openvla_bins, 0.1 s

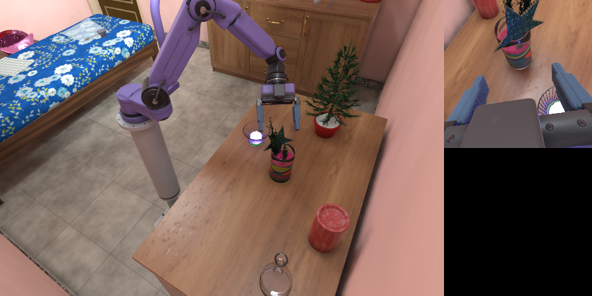R 167 -62 786, 2 99 -12, -100 3 6, 94. Camera 654, -7 -67 -74

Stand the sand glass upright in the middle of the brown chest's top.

128 128 128 128 128 128 254
